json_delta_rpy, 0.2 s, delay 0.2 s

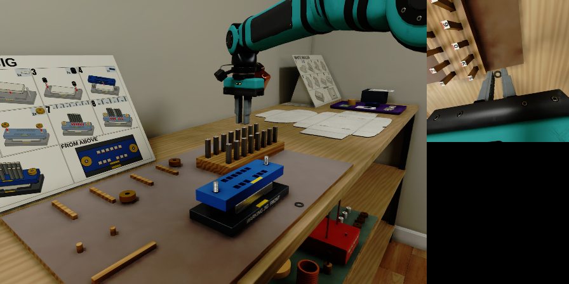R 745 -446 80, 0 0 -100, 100 -3 0, 15. Camera 288 272 258, 60 -75 -28, -79 -62 -1

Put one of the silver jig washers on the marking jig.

{"arm": {"position": {"x": -30.7, "y": 37.4, "z": 2.5}, "grip": 0.11}}
